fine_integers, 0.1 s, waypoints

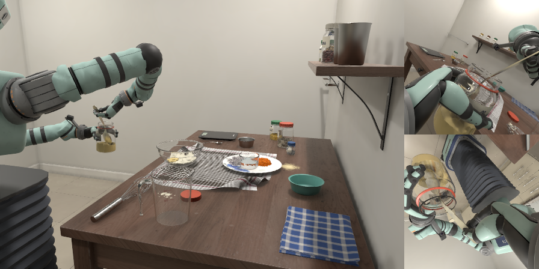R 462 -124 255, 8 99 -12, -80 -1 -60, 0, tips 14 34 104, 18 41 105, 3 40 104. L 504 -136 151, -44 -88 -18, -88 46 -10, 73, tips 11 9 103, 17 -80 105, 3 -74 107. Camera -612 -887 468, 93 28 -24, 29 -96 0
46184,-12445,25529,-15175,8313,6291,0,1350,3357,10406,1757,4125,10522,272,4017,10353,50389,-13622,15103,8886,-16100,8680,7305,1137,893,10296,1656,-7962,10490,250,-7382,10745

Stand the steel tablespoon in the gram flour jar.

46085,-12492,24586,-15215,8292,6244,0,1795,6951,8110,1457,1471,8897,505,2814,9543,50394,-13620,15158,8897,-16228,8772,5782,1343,-3406,10402,1589,-5073,10391,404,-4758,10013
